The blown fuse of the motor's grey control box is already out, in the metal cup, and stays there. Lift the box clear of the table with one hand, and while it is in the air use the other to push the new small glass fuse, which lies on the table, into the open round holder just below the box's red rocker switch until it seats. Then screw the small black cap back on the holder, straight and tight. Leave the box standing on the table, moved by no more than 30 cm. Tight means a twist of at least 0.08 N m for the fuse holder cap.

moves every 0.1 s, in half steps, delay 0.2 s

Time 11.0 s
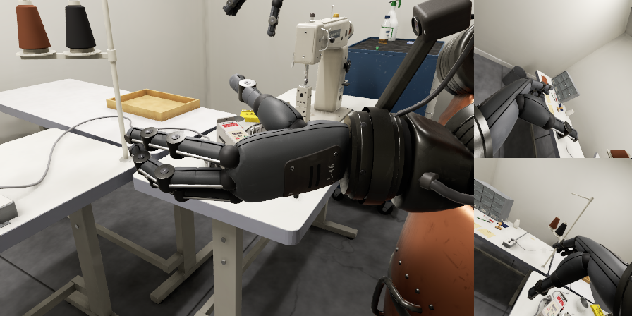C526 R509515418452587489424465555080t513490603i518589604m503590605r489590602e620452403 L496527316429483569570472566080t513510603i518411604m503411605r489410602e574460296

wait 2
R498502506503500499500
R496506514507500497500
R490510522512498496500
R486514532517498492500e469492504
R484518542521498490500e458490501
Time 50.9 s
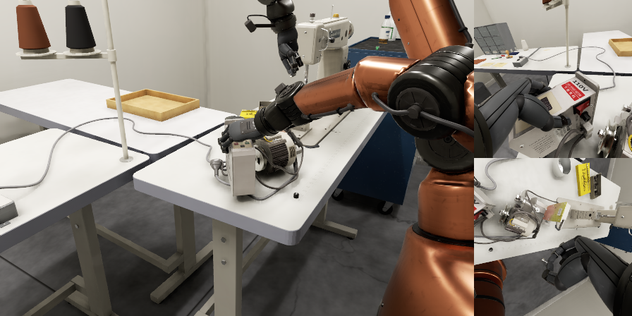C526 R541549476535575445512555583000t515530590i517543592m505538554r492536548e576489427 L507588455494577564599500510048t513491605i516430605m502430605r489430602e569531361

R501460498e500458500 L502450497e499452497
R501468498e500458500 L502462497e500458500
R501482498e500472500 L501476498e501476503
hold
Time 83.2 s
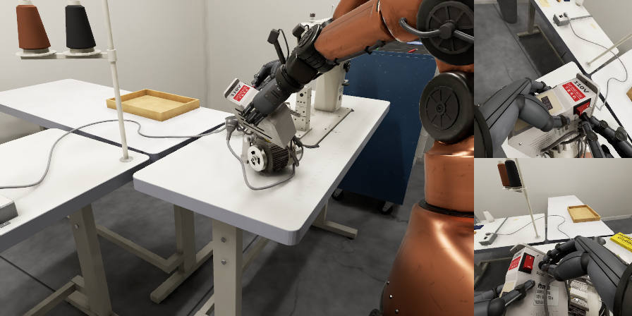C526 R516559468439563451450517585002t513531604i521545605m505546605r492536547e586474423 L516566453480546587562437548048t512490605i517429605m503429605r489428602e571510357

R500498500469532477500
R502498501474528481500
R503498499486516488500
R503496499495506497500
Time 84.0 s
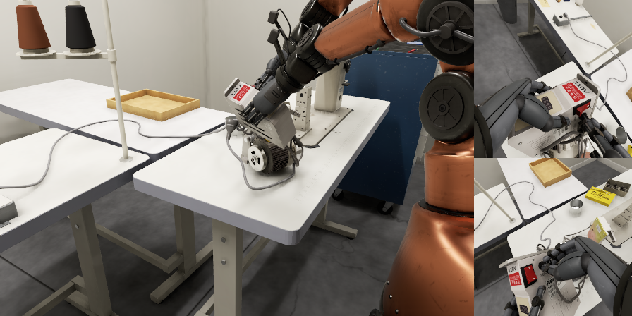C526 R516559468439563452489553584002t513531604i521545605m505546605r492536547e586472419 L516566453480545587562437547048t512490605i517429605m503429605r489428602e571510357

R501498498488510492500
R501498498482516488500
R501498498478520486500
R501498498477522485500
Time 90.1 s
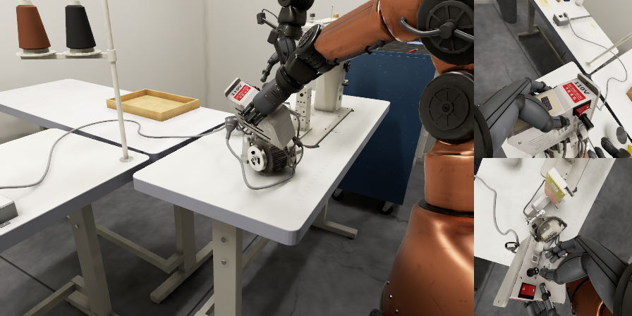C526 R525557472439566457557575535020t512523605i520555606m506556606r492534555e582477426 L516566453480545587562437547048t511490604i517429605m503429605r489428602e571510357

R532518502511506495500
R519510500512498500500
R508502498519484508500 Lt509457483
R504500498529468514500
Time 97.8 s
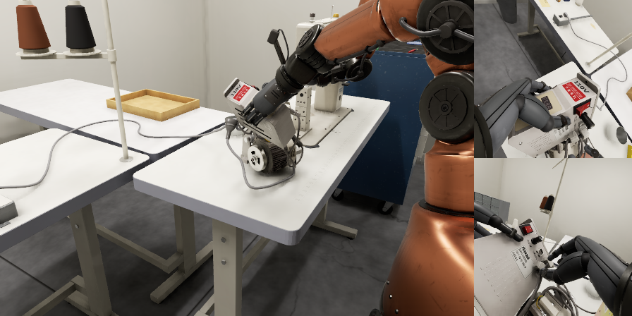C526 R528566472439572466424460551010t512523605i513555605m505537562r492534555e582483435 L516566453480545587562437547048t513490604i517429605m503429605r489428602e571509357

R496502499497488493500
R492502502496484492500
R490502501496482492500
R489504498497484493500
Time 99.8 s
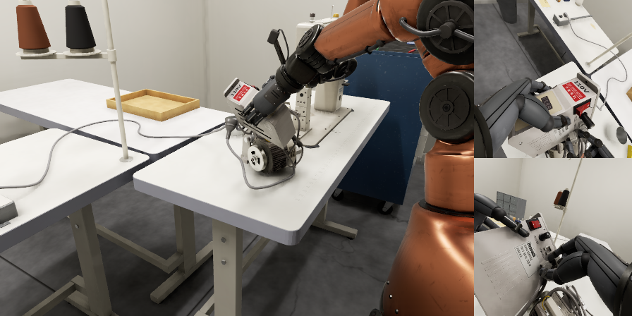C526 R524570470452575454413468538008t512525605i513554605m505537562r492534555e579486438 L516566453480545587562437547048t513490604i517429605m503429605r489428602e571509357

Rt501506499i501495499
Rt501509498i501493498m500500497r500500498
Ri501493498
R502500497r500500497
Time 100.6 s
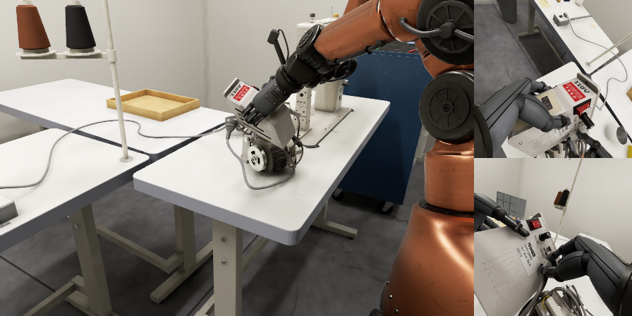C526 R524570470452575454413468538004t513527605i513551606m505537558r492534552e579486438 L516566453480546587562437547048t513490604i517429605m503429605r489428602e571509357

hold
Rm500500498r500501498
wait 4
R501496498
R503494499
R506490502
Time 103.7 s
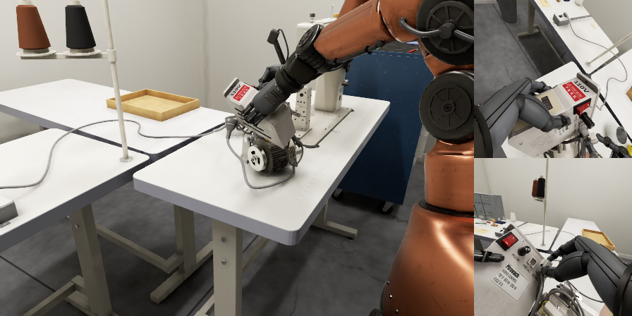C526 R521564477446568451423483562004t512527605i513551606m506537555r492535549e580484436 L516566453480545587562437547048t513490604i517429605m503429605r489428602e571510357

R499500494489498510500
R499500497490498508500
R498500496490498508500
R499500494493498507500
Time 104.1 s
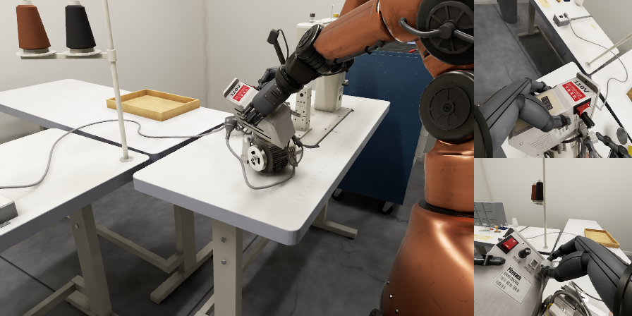C526 R521564476442561445423483562004t512527605i513551606m506537555r492535549e579487439 L516566453480546587562437548048t513490604i517429605m503429605r489428602e571510357

R499500494494498506500
R498500496494498506500
hold
R501498498498500503500
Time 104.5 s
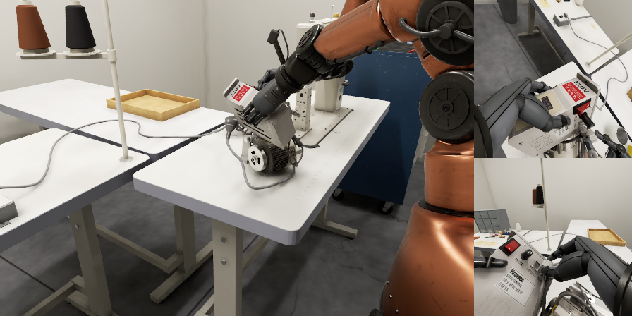C526 R520564475441555441423484562004t512527605i513551606m506537555r492535549e578489441 L516566453480546587562437548048t513490604i517429605m503429605r489428602e571510357

hold
hold
hold
hold
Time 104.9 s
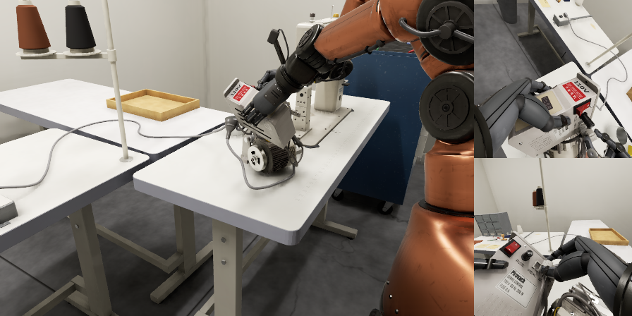C526 R520564475440553440423483562004t512527605i513551606m506537555r492535549e578489441 L516566453480546587562437547048t513490604i517429605m503429605r489428602e571510357

R501500498499498502500
R499502497496498502500
R499504497494498506500
R499504497493496507500
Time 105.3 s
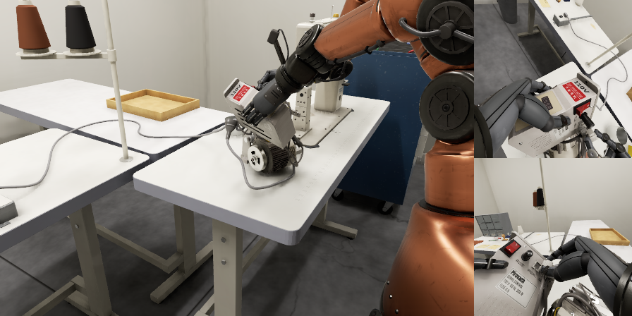C526 R520565475440551439423483562004t512527605i513551606m506537555r492535549e578490442 L516566453480546587562437548048t513490604i517429605m503429605r489428602e571510357

R499502497491496506500
R499502497494498506500
R499500497497500505500
R499500497
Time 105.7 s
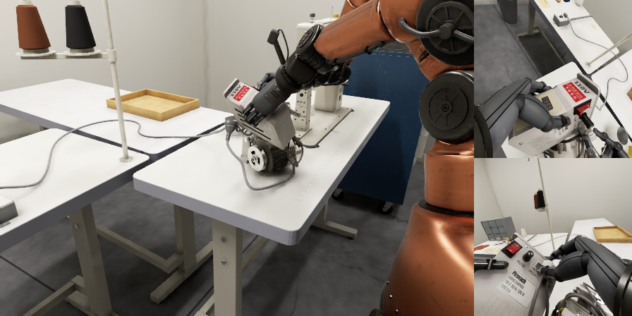C526 R520565475439546435422483561004t513528605i513551606m506537555r492535549e578493444 L516566453480546586562437548048t513490604i517429605m503428605r489428602e571510357

hold
hold
hold
hold
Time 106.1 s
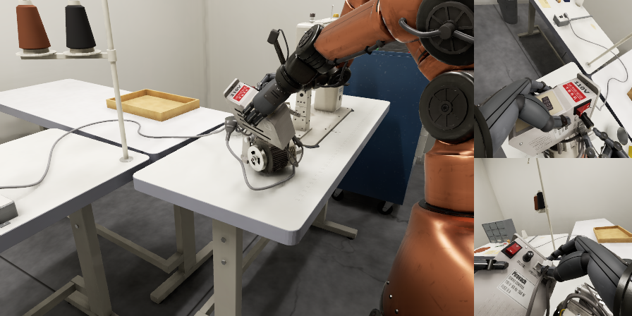C526 R519565475438544435423483561004t513528605i513551605m506537555r492535549e577494445 L516566453479546586562437548048t513490604i517429605m503428605r489428602e571510357

hold
hold
hold
R501500498497500501500
R501500498496498502500
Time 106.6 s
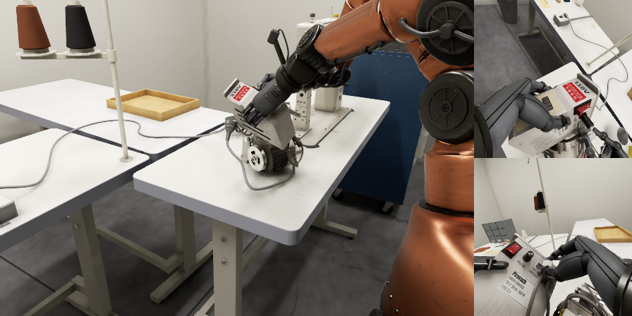C526 R519565475438544435423483561004t513528605i513551605m506537555r492535549e577494445 L516566453479546586562437548048t513490604i517429605m503428605r489428602e571510357

R501500498495498504500
R501500498491498506500
R501500498489498510500
R501502498488498511500
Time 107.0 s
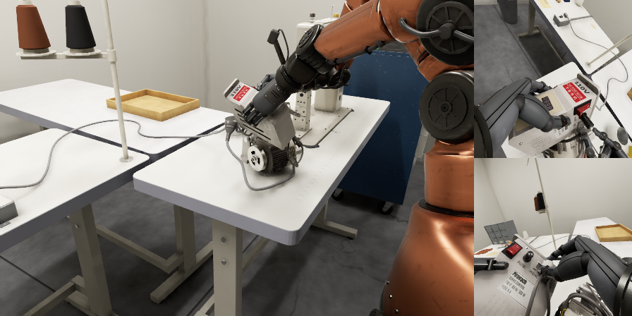C526 R519566475438541433422484561004t513528605i513551605m506537555r492535549e577495446 L516566453479546586562438548048t513490604i517429605m503428605r489428602e571510357

R501502498486498510500
R499502497486498510500
R499502497486498510500
R501502498485498512500
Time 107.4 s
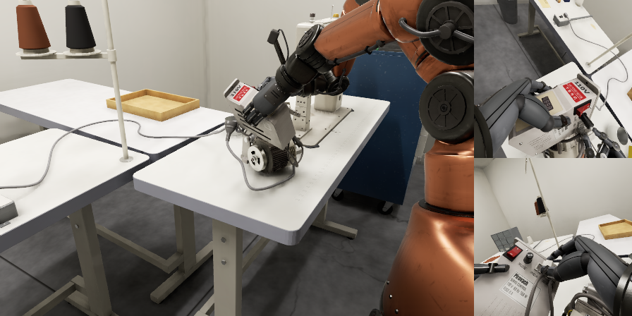C526 R519566475437528428423484561004t513528605i513551605m506537555r492535549e577500450 L516566453480546586562437548048t513490604i517429605m503428605r489428602e571510357

R501502498485498512500
R499504497486498510500
R499502497486498510500
R501502498486498510500
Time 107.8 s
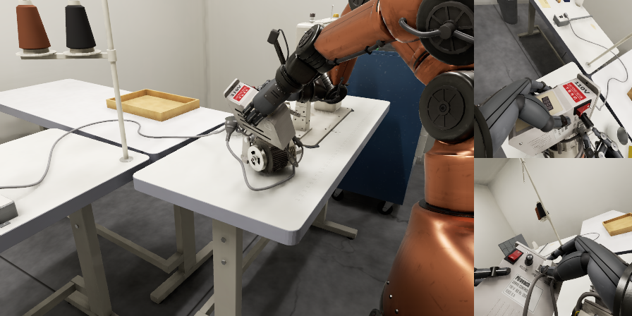C526 R519566475437515424423485562004t513528605i513551605m506537555r492535549e577505453 L516566453480546586562438548048t513490604i517429605m503428605r489428602e571510357

R500502500490500508500
R499500497494500506500
R499500497495500504500
hold
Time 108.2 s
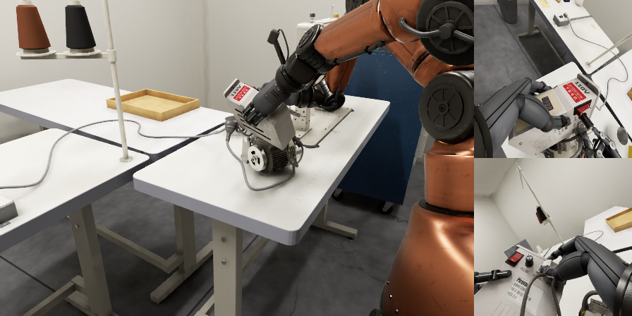C526 R519566475437505423423485562004t513528605i513551605m506537555r492535549e577508455 L516566453480546586562438548048t513490604i517429605m503428605r489428602e571510357

hold
Lm499518496r501508499
hold
hold
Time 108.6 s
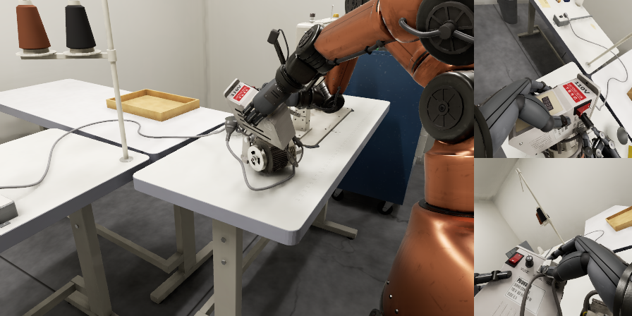C526 R519567475437504423423486562004t513528605i513551605m506537555r492535549e577509455 L516566453480546586562437548048t513490604i517429605m503428605r489428602e571510357

R501498498
hold
hold
hold
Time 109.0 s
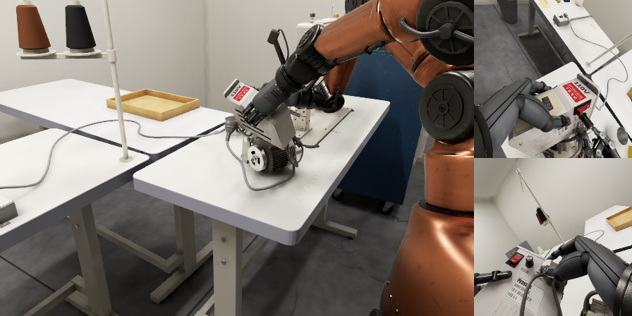C526 R519566475437504423423486562004t513528605i513551605m506537555r492535549e577509455 L516566453479546586562437548048t513490604i517429605m502428605r490428602e571510357

hold
hold
hold
hold
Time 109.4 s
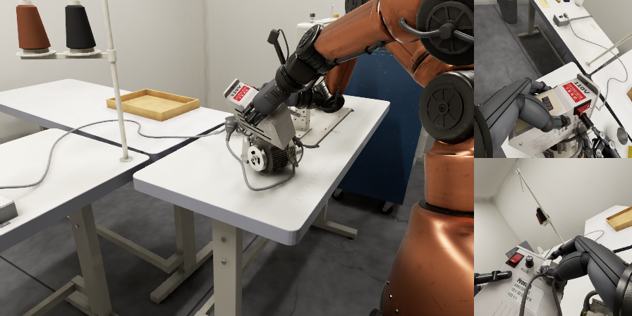C526 R519566475437504423423486562004t513528605i513551605m506537555r492535549e577509455 L516566453479546587562437548048t513490604i517429605m502428605r490428602e571510357

hold
hold
hold
hold
hold
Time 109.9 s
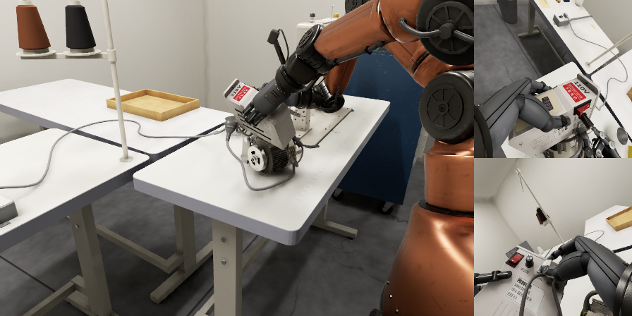C526 R519566475437504423423486562004t513528605i513551605m506537555r492535549e577509455 L516566453479546587562437548048t513490604i517429605m502428605r490428602e571510357

hold
hold
hold
hold
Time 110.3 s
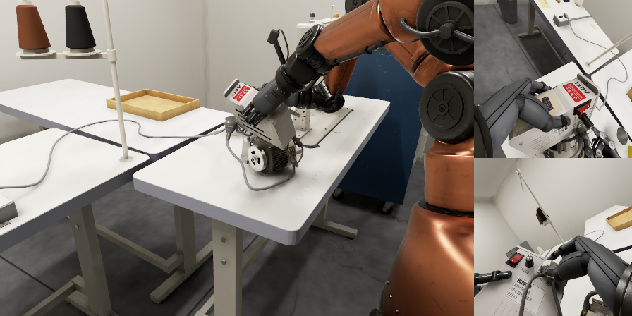C526 R519566475437504423423486562004t513528605i513551605m506537555r492535549e577509455 L516566453479546587562437548048t513490604i517429605m502428605r490428602e571510357

hold
hold
hold
Lt507457484m501518497r500508500
hold
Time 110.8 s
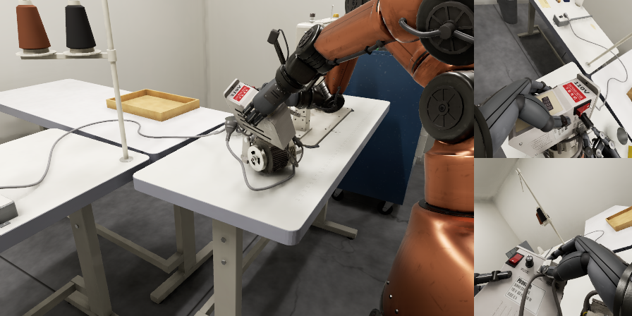C526 R519566475437504423423486562004t513528605i513551605m506537555r492535549e577509455 L516566453479546587562437548048t513490604i517429605m502428605r490428602e571510357

hold
hold
hold
hold
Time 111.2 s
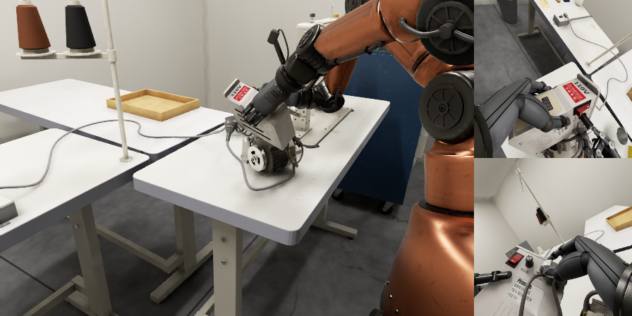C526 R519567475437504423423486562004t514528605i513551605m506537555r492535549e577509455 L516566453479546587562437548048t512490604i517429605m502428606r489428602e571510357

hold
hold
hold
hold
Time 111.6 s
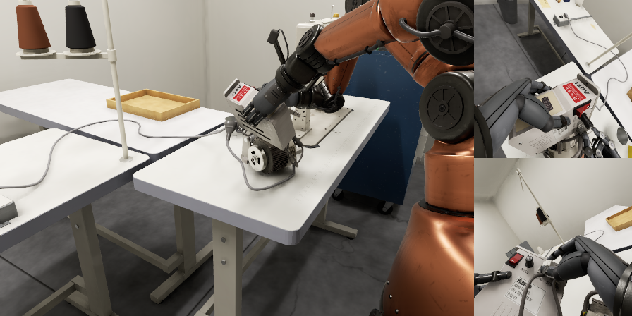C526 R519567475437504423423486562004t514528605i513551605m506537555r492535549e577509455 L516566453479546587562437548048t512490604i517429605m502428606r489428602e571510357

hold
hold
hold
hold
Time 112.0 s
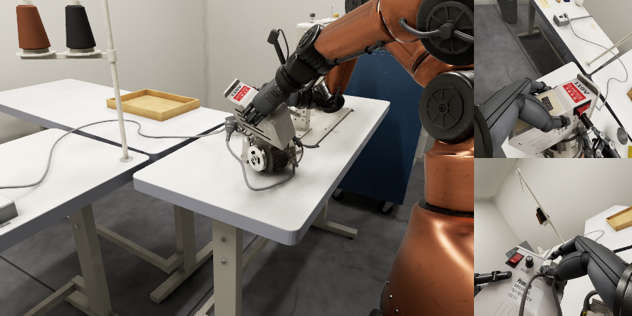C526 R519567475437504423423486562004t514528605i513551605m506537555r492535549e577509455 L516566453479546587562437548048t512490604i517429606m502428606r489428602e571510357

hold
hold
hold
Lm501519496
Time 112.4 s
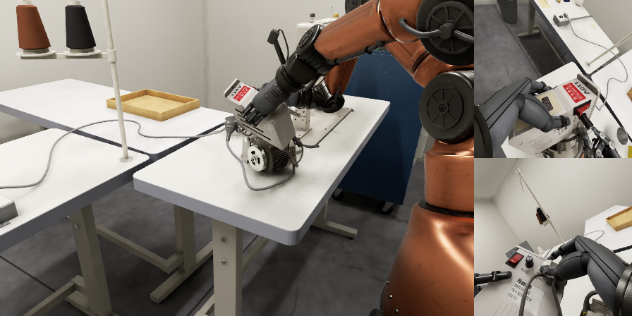C526 R519567475437504423423486562003t514528605i513551605m506537555r492535549e577509455 L516566453479546587562437548048t512490604i517429606m502428606r489428602e571510357

hold
hold
hold
hold
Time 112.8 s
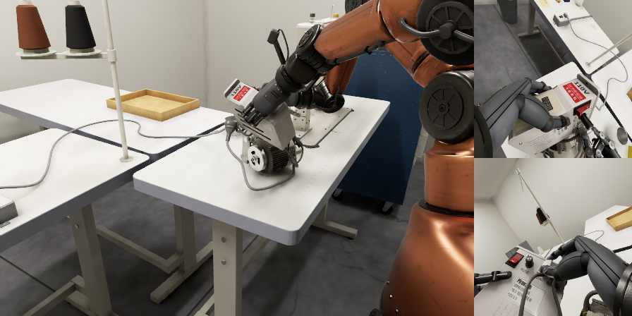C526 R519567475437504423423486562003t514528605i513551605m506537555r492535549e577509455 L516566453480546587562437548048t512490604i517429606m502428606r489428602e571510357

hold
hold
hold
R502496497503500499500
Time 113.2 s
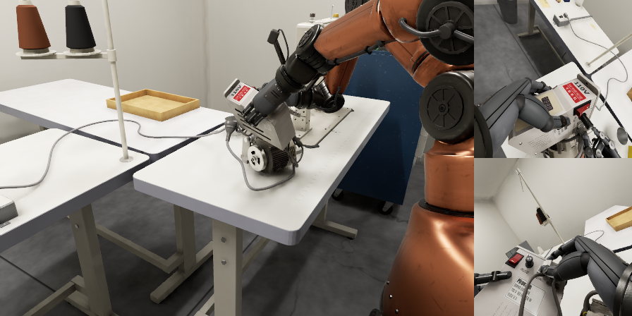C526 R519567475437504423423486562003t514528605i513551605m506537555r492535549e577509455 L516566453480546587562437548048t512490604i517429606m502428606r489428602e571510357

R504494498505502496500
R504492498507502493500
R504488498509504489500
R504488498512506486500
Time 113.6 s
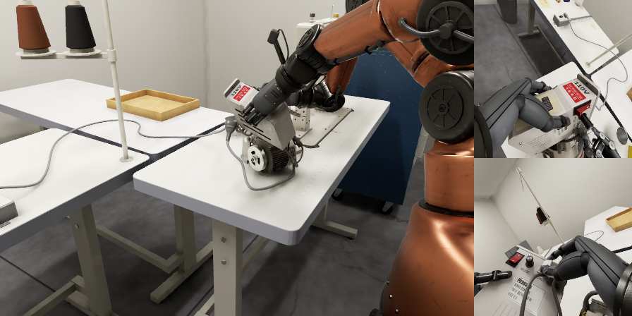C526 R519566475436507423423486563003t513528605i513551605m506537555r492535549e577507454 L516566453480546587562437547048t512490604i517429606m502428606r489428602e571510357

R504488498515508484500
R505490496518508480500
R503492495520508477500
R502492494521510478500
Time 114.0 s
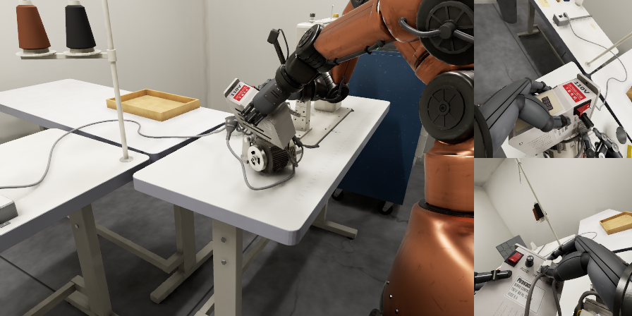C526 R520565475434521428425487565003t513528605i513551605m506537555r492535549e578499449 L516566453480545587562437547048t513490604i517429606m502428606r489428602e571510357

R502492494521510478500
R502492494520510477500
R502492494520510477500
R500492493521510478500
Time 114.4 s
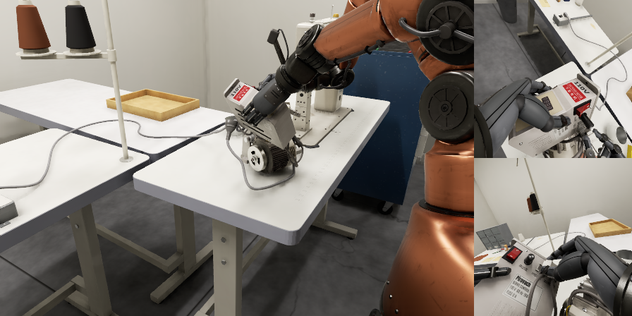C526 R520564474434543438428489568004t512528605i513551605m506537555r492535549e579489441 L516566453480545587562437547048t513490604i517429606m502428606r489428602e571510357

R498494492521510478500
R497494491520508477500
R497494491520508477500
R498494492520510477500
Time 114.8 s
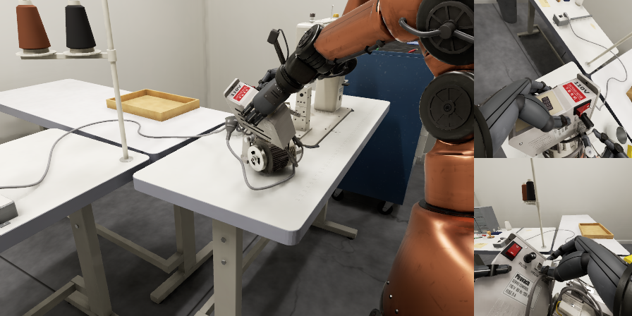C526 R520564473439562451432489572004t512528605i513551605m506537555r492535549e581481432 L516566453480545587562437547048t513490604i517429606m502428606r489428602e571510357

R501494491518508480500
R500494493514506485500
R499496497509504489500
hold
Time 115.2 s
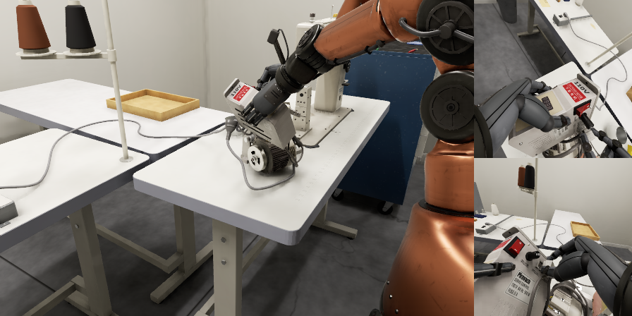C526 R520564472447577464435489575004t512528605i513551605m506537555r492535549e584476425 L516566453480545587562437547048t513490604i517429606m502428606r489428602e571510357

R501498498
hold
hold
hold
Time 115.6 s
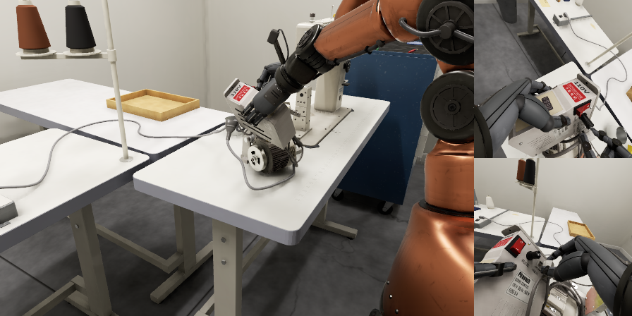C526 R519564472449579467435489575004t512528605i513551605m506537555r492535549e584475424 L516566453480545587562437547048t513490604i517429606m502428606r489428602e571510357

hold
hold
hold
hold
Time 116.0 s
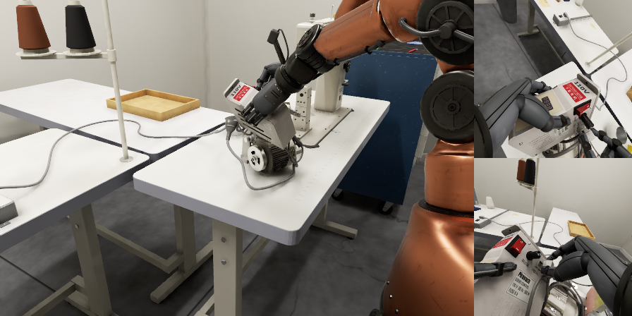C526 R519564472449579467435489575004t512528605i513551605m506537555r492535549e584475424 L516566453480545587562437547048t513490604i517429606m502428606r489428602e571510357

hold
hold
hold
hold
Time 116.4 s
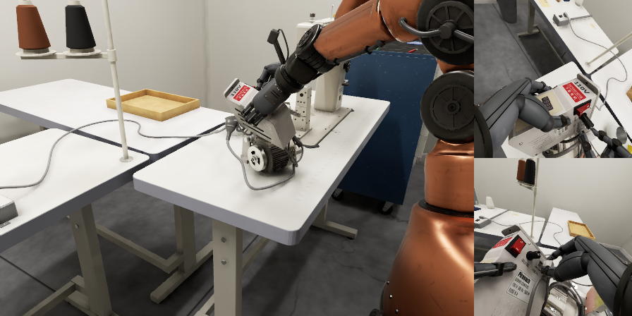C526 R519564472449579467435489575004t512528605i513551605m506537555r492535549e584475424 L516566453480545587562437547048t513490604i517429606m502428606r489428602e571510357

hold
hold
hold
Lt506457484m502519496
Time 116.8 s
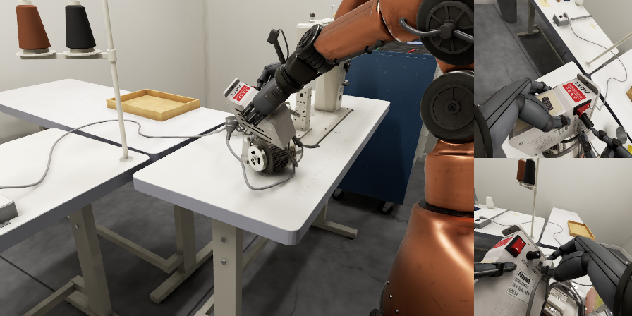C526 R519564472449579467435489575004t512528605i513551605m506537555r492535549e584475424 L516566453480545587562437547048t513490604i517429606m502428606r489428602e571510357

hold
hold
hold
hold
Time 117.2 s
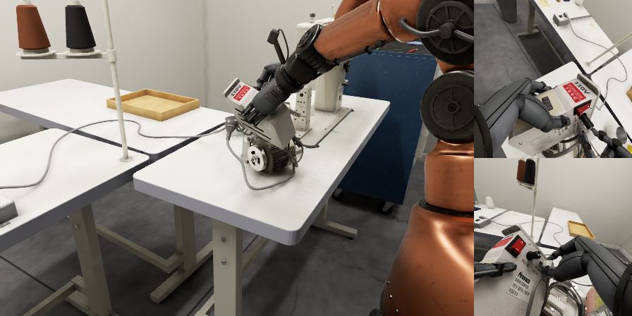C526 R519564472449579467435489575004t512528605i513551605m506537555r492535549e584475424 L516566453480545587562437547048t512490604i517429606m504428606r489428602e571510357

hold
hold
hold
hold
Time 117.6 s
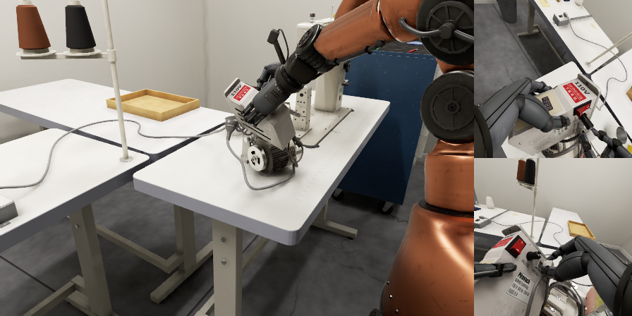C526 R519564472449579467435489575004t512528605i513551605m506537555r492535549e584475424 L516566453480545587562437547048t512490604i517429606m504428606r489428602e571510357

hold
hold
hold
hold
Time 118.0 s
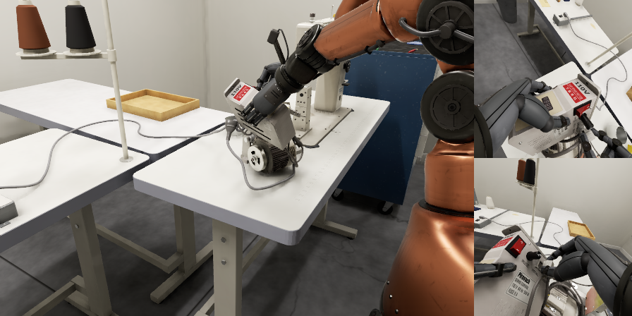C526 R519564472449579467435489575004t512528605i513551605m506537555r492535549e584475424 L516566453480545587562437547048t512490604i517429606m504428606r489428602e571510357

hold
hold
hold
hold
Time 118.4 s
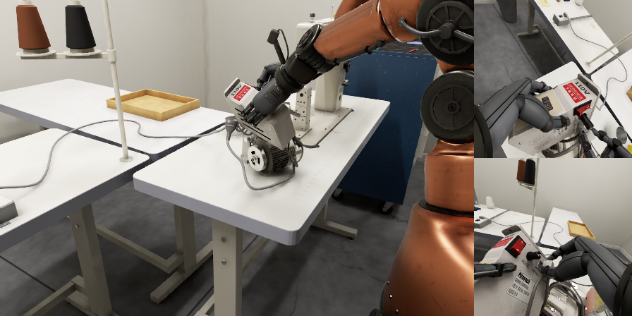C526 R519564472449579467435489575004t512528605i513551605m506537555r492535549e584475424 L516566453480545587562437547048t512490604i517429606m504428606r489428602e571510357

hold
hold
Lt508457484
hold
hold
